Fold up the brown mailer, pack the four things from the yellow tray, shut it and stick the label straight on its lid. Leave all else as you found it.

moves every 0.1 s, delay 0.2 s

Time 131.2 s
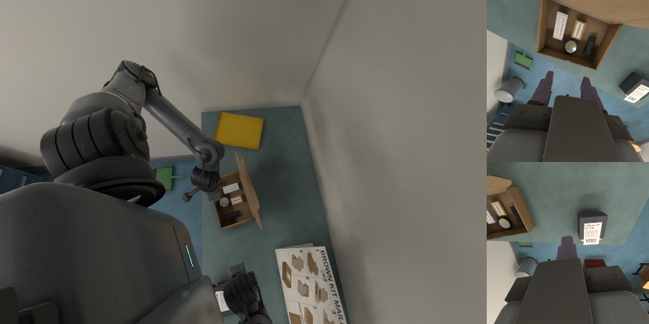C570 R499697215500600500531500405000e467643143 L471701290500600500542500409055e429608348 E566569

B447501563
B455501554
B465501541
B478501526
B492500511
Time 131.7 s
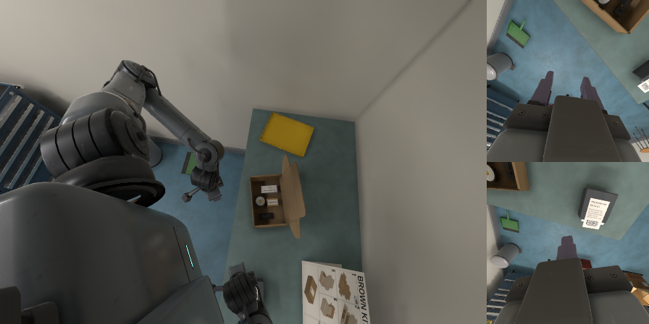C570 R499697215500600500531500405000e466642142 L470701290500600500542500409055e427608348 E566569

hold
hold
hold
hold
hold
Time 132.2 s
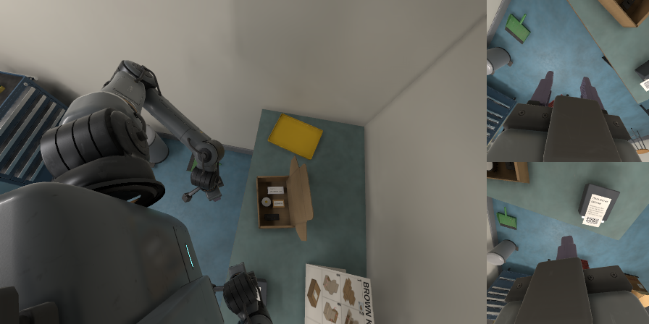C570 R499697215500600500532500405000e466643142 L470701290500600500542500409055e423608346 E566569

hold
Re509501491
Re518502482
Re522501480
Re522501481
Re522500483
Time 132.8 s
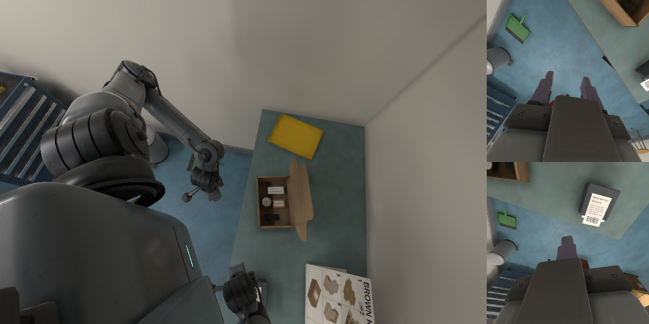C570 R499697215500600500531500405000e470643138 L470701290500600500542500409055e423608346 E566569

Re521500485
Re521499486
R500500500500500500540e521499488 L500500500500500500497
R508495504501495500540e507501498 L511495505500507500500
R519488510502489500540 L527488513499517500500
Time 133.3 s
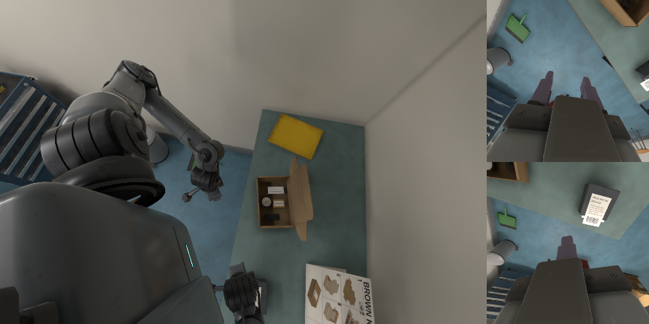C570 R499697215500600500531500405000e481643129 L470701290500600500542500409055e423608346 E566569

R527486514502485500540 L538484518498524500500
R529488514501483500540 L540485520498525501500e533497509
R530491513501483500530 L541489520498525501500e538490512
R531493515502483500500 L543492521498526500500e537487512
R531496515502484500500 L541494520498525499500e534486510
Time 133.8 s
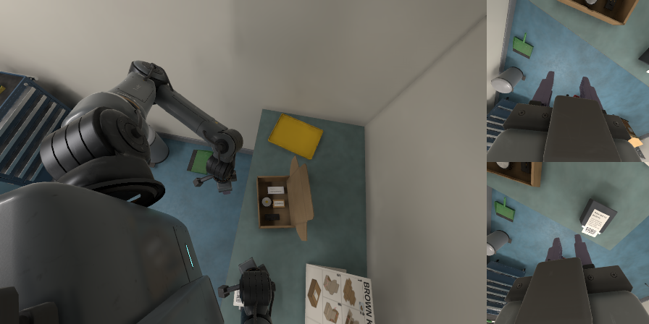C570 R509691220500600502551502414035e476645137 L485695297500600497511497401052e434609349 E566569

R531497515502484499500 L542495520498525499497e534485508
R532499515502483499500 L543497520498525499500e534486505
R532502515502483499500 L543499520498525499500e531490502
R529503514502484499500 L542501520498525498500e531490500
R519502509501490499500e511503514 L542503520498525498500
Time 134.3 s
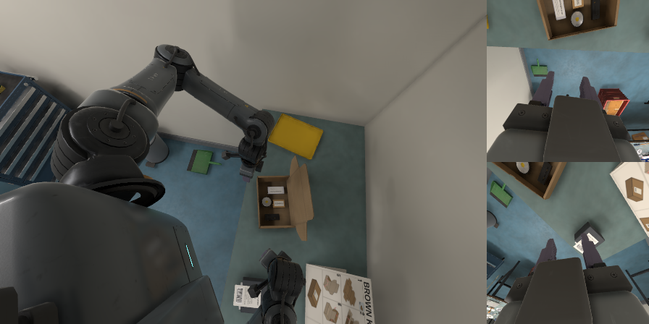C570 R527689228498600506575505434050e473648158 L508692308498600494463494407052e453601354 E566569

Re506501502 L532502516499519499500
L513502505
L501501501500502499500
L499500500
hold
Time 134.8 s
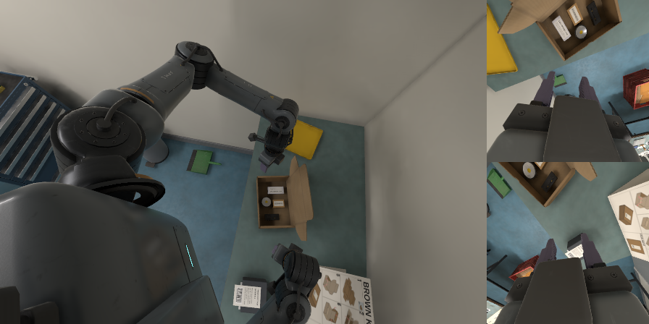C570 R535690233498600507584506447050e476649165 L526693317497600492432492427049e467599353 E566569

L511502505499506500500
L528505514498517499500
R501500500 L529504513498517499500
L514502506
hold
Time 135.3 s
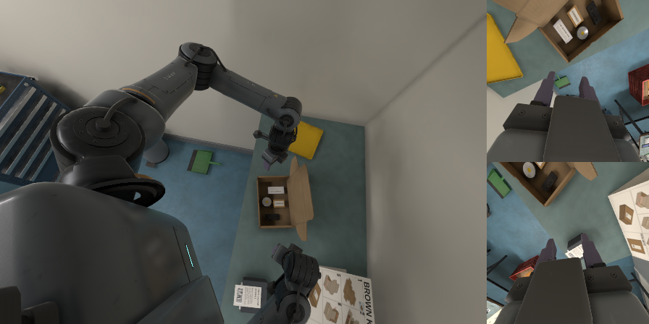C570 R535690233498600507584506446050e476649165 L532694320497599490423492436049e470599352 E566569

L499501500501500499500
hold
L499500500500500500500
R505502500501497496500 L510504505499507500500
R513506501504493491500 L527511513498517499500
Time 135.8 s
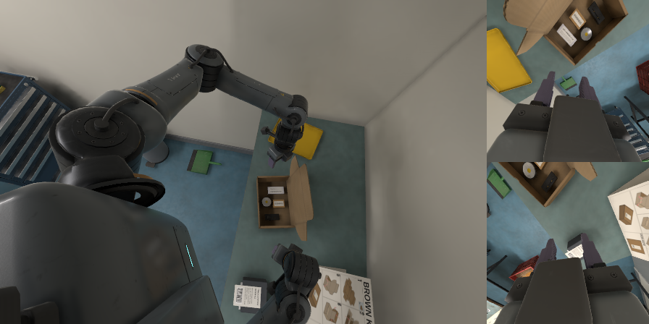C570 R535690232498600507584506446050e476649165 L535695321498600490419493442049e473599351 E566569

R519508500505491487500 L539515517497523498500
R519508500504490486500 L541516519498525497500
R519507501504490485500 L540517519498526497500
R518507502504491485500 L539517518497525497500
R517507501503491486500 L530511513498518497500e537496473
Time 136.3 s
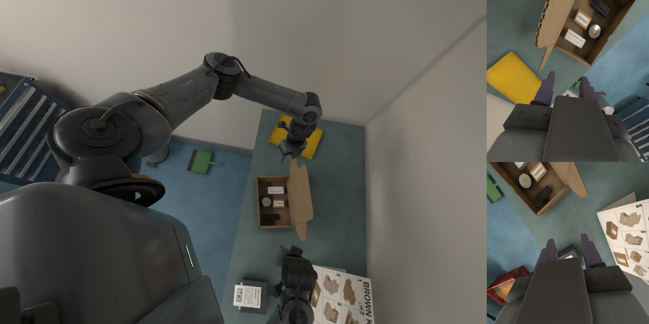C570 R542694233514598514590493458050e489651151 L550701329496599487405493470049e487601344 E566569

R515506501502492488500 L513504507500508498500
R512507499502493490500
R507505498501496495500
hold
R497501501
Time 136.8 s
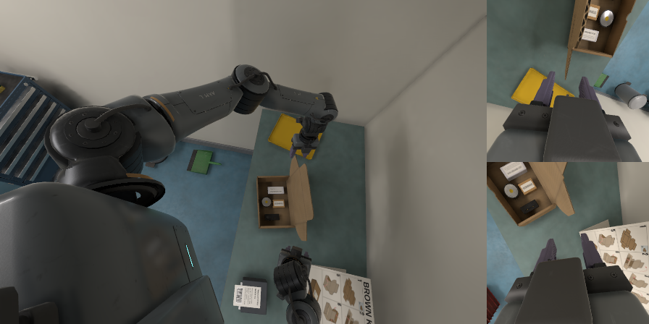C570 R551697234536591523591471471050e534638132 L562705334496599485400496497049e502600334 E566569

R500500500
hold
hold
hold
hold
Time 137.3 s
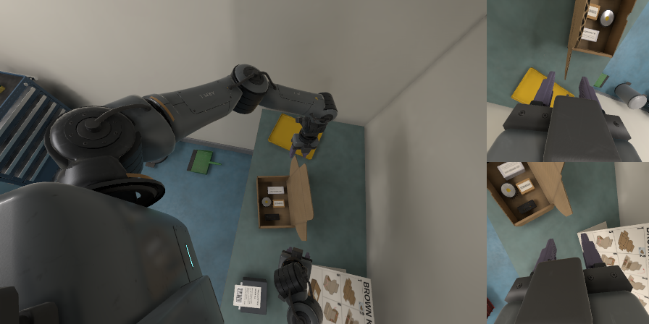C570 R551698233536590523591470472050e535637132 L562705334496599486400496497049e501600334 E566569

Re499500499
Re495501498
Re491503497 L501500500
Re490504497
R500499503e486507500
R505499508499497502500 L501500501500500501500
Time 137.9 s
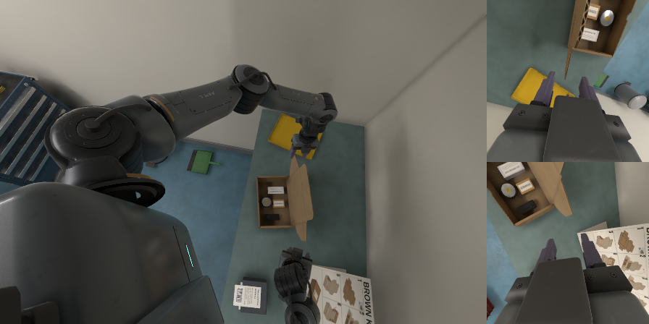C570 R551698233536590523591470472050e533638131 L562706334496599486400496497049e502600334 E566569

R510502511497495506500 L502500502500501501500
R514504510496494508500 L503499501500501501500
R515505511495493510500
R518505513495492511500 L501500500
R518507515495492512500
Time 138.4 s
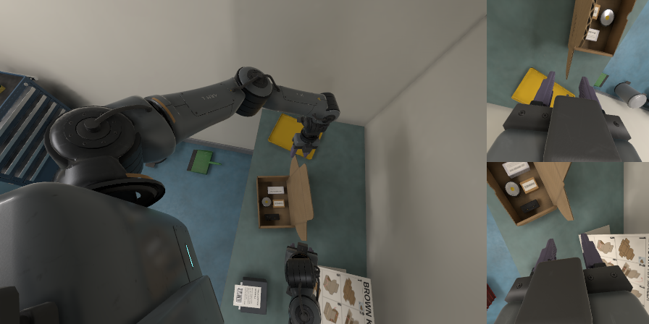C570 R555698237527594522595477480050e511648141 L563705335495599486400495497049e504600332 E566569

R517508515495491512500
R514511515496491512500
R510516514497491512500 L500503499
R504524511498494507500 L499516497
R500530507499499502480 L498528496500500500481
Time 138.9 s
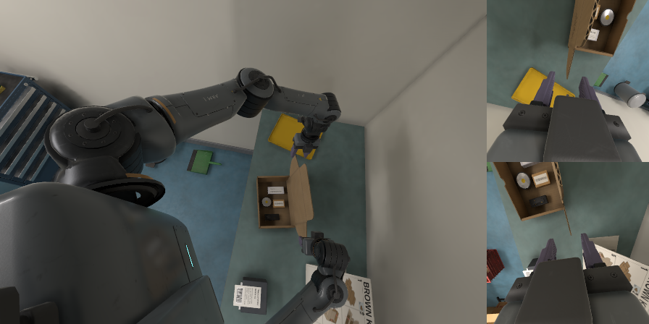C570 R563703245501599516600499497050e500651178 L563705335495599486400494497049e504600331 E566569

R499526500 L497527495
R499516501 L499517497
R500507502 L501507501
L500503500
hold
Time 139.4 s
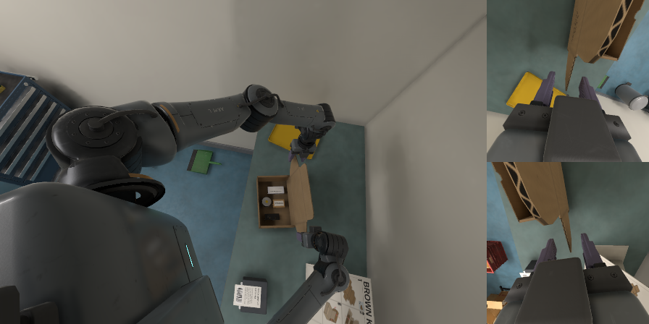C570 R564716249493599514600506502050e508650179 L562716333495599486400494497044e508606323 E566569

R500500500500500500469 L500500500500500500470
hold
hold
hold
hold
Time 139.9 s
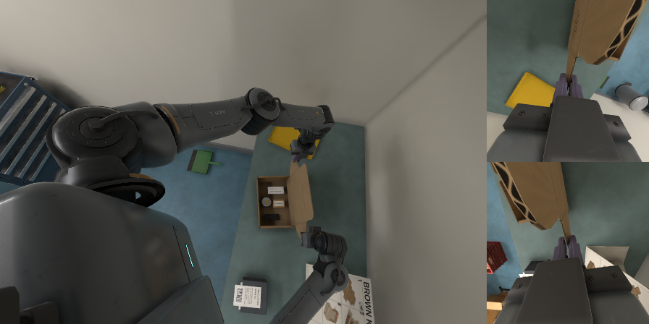C570 R564716248494599514600506502003e508651179 L562717333495599486400494497003e508606322 E566569

hold
R495500501500508500500 L495499500501491500500
R490500501499517499500 L490499499501482500500
R486499503499523499500 L487500498501477499500
R486500503499526499500 L488499496501474499500
